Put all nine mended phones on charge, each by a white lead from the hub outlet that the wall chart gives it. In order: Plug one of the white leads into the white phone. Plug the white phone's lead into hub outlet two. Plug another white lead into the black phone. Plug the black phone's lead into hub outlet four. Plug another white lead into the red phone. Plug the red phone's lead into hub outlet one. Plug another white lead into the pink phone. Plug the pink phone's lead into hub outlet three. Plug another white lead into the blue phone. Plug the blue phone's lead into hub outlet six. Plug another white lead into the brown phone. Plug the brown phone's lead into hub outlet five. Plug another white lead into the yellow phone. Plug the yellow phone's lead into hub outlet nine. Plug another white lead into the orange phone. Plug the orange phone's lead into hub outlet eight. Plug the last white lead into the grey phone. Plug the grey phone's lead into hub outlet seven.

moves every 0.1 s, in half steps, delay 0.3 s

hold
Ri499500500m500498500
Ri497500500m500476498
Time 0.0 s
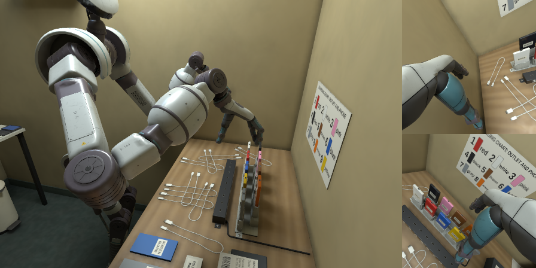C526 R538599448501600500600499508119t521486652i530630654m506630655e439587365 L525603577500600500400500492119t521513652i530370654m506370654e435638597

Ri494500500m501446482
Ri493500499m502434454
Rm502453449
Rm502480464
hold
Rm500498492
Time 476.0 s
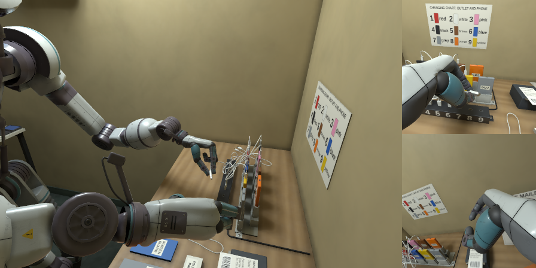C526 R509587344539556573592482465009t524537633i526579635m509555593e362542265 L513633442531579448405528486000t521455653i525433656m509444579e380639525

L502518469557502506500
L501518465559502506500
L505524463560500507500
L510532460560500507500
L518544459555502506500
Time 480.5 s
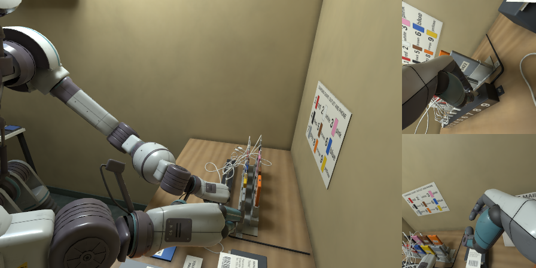C526 R510587342536556574593482468009t524537633i526579635m509555593e363542265 L523661426523584549403521510000t520455653i525433656m509444579e413623492

L500510498500496498500
L498512500500498498500
L501512504500498498500
hold
L501510504
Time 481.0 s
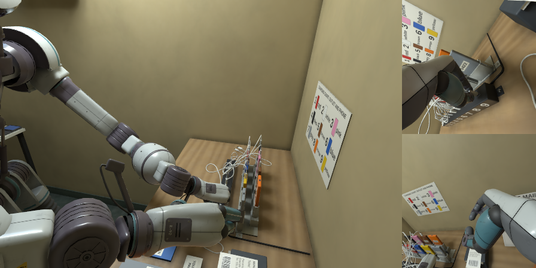C526 R510587342536556574593482468009t524537633i526579635m509555593e363542265 L523661426523584549403522508000t520455653i525433656m509444579e412624491

hold
hold
hold
hold
hold
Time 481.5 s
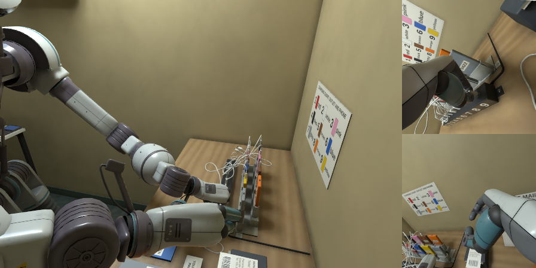C526 R509587342536556574593482468009t524537633i526579635m509555593e363542265 L523661426523584549403523507000t520455653i525433656m509444579e412624491

hold
L501512504500496500500t506483495i504520493
L500516502500492500500t506482494i504521492
L498518502500492500500
L500512500500494498500
L498510502500496498500
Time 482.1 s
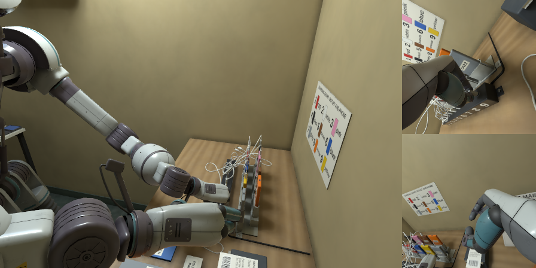C526 R509587342536557574593482468009t524537633i526579635m509555593e363542265 L523662426522584550403523505000t520454653i527433656m509444579e412624490

L499512504500498498500
L498514502
L498516500t508483495
hold
L498516502
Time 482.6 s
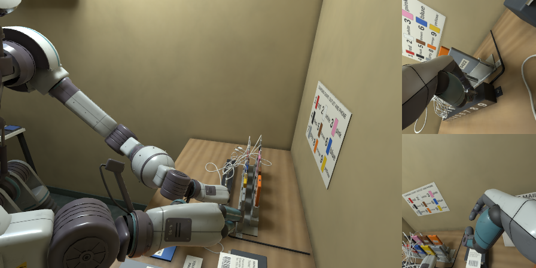C526 R509587342536556574593482468009t524537633i526579635m509555593e363542265 L523663426523583550403525502000t519454652i528433656m509444579e412624489

hold
hold
Lt510484495
L500516502
L501516504500496502500t511481493i502526489
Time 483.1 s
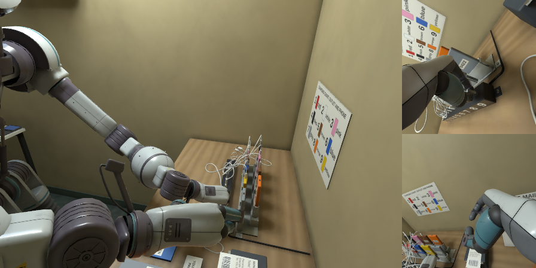C526 R509587342536556574593482468009t524537633i526579635m509555593e363542265 L523663426523583550403525502000t519453652i528433656m509444579e411625488

L503512504500492502500t510480493
L503510504500492500500
L501510504t512478492i505524490
L499512504502496500500
L501514506
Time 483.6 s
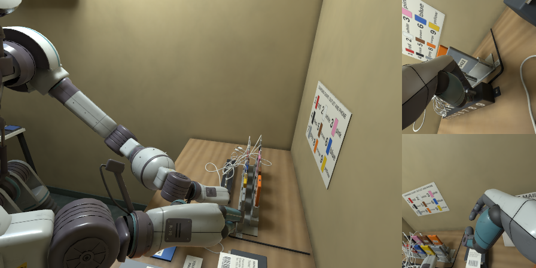C526 R510587342536556574593482468009t524537633i526579635m509555593e363542265 L523664426521584551403525498000t518454653i525433656m509444579e412624486

L501516506500498500500
L499518504
L499520504500498500500
L501522506
L501522508
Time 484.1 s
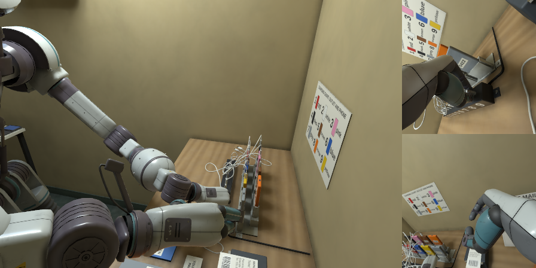C526 R509587342536556574593482468009t524537633i526579635m509555593e363542265 L523664426521583552404526496000t518453652i525433656m509444579e412624485

L501522508t506479493i505525490
hold
L501522508
hold
hold
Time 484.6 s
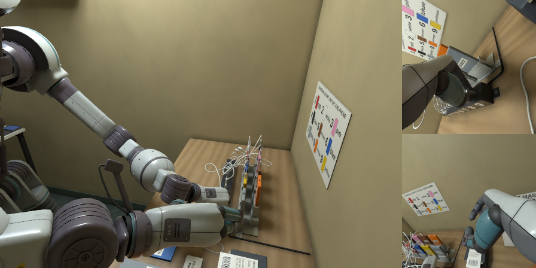C526 R509587342536556574593482468009t524537633i526579635m509555593e363542265 L523665426521583552404527496000t517453652i524432656m509444579e411625485

L499520506499496496500
L497520507499494492500
L497522508
L500522512
L501520510
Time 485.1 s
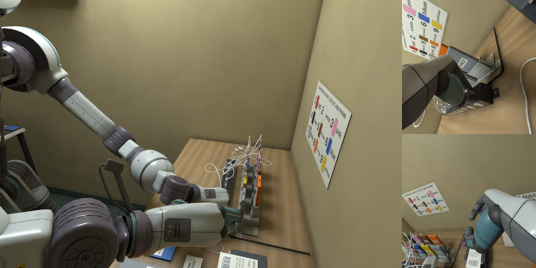C526 R509587342536556574593482468009t524537633i526579635m509555593e363542265 L522665426523583552405530494000t516451652i524432656m509444579e411625484

L501522508
hold
L501520510
hold
hold
L503516510501508506500t504490497i502514495
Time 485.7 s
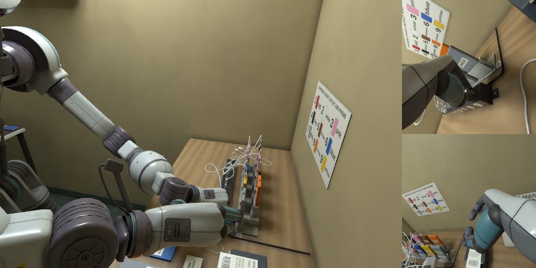C526 R509587342536556574593482468009t524537633i526579635m509555593e363542265 L522665426523582552405531493000t515451652i524432656m509444579e410625484

L505510509502516512500t501500500i500501500
L505506509502520516500t500501500i500499500
L507502509502520516500e510488529
L504496501t501500500i500499500
R500502500500500502500 L499494494500504502500t500499499i499497500
R497508505499496506500 L492492485t500501499i499491500m500500501
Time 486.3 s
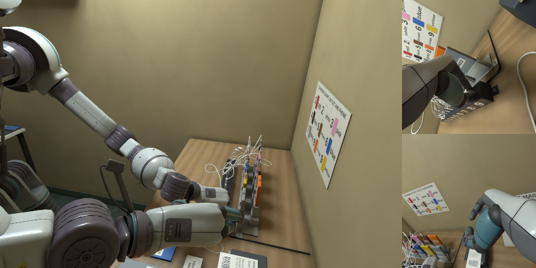C526 R510587342536556574593482468009t524537633i526579635m509555593e363542265 L523665426522584550403521507000t515455652i525432656m509444579e412624490

R496508513496490511500 L481484479500504500500t503507500i498484499m500501506
R492512527491482520500 L461476479500508500500t506511501i498481499m500500507
R488514542486474526500 L440472489502512502500t505508501i499493499m500503506
R484516557482466531500e549562519 L418464508504518501500t503502501i500501500m500500506e473520565
R483520565480462531500e567570527 L402458524504526499500i501505500m500500506e467520594
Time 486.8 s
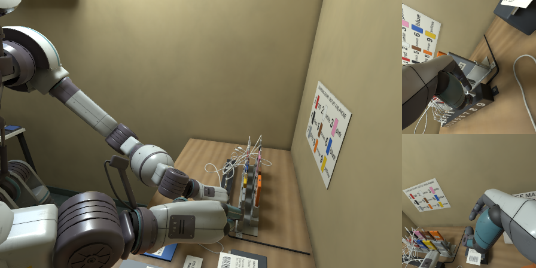C526 R508589345526562574596489476009t524537633i526579635m509555593e365545266 L519661422524584549403521512010t518462652i523419655m509445584e411625491

R482524569475458522500 L399452543504534499500t500498500e461512621
R478530572473454512500 L403450557506542499500m500500503e459496637
R476536572472454502500 L415448571508548499500t500499500
R474544572473454494500 L423452582508552501500e435484649
R471556577474454490500 L435454592508556501500e401498636
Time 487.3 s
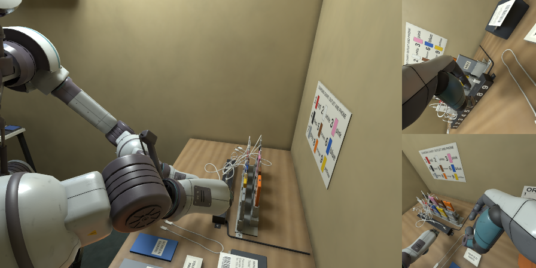C526 R501595362486578562599509512009t524537633i526579635m509555593e381563273 L495648429539581544411522539011t521464653i524420655m509446592e401628518

R469568577474454488500 L446452599508556501500e387496628
R469578577475454483500 L462454599508552499500e407466627
R469588577479454483500 L475462591506546497500e440428632
R470594573481458483500 L486474569504534499500
R470598569483460482500 L494484545502520502500
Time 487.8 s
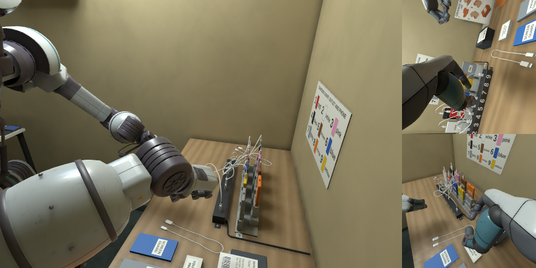C526 R493612381475592531586506551009t524537633i526579635m509555593e393575282 L479634453559577525442518580010t521464653i524420655m509446593e378623555

R469598565487462482500 L497492521500510502500
R468600561489464481500
R470598557489468481500
R474592556491472483500e508540529 L502500502500500500500
R475586552494476487500
